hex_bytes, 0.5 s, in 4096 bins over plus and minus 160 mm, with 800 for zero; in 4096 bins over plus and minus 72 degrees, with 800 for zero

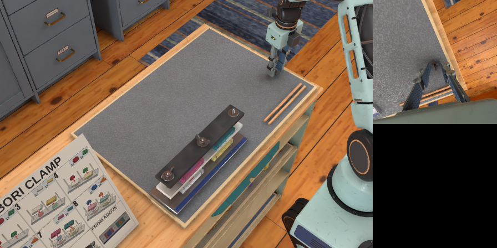R 300 1022 1040, 0 100 0, 78 0 63, 31. Base. Camera 1064, 0 79 62, 100 0 0

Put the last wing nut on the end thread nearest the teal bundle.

801800860800800800FFE800800800
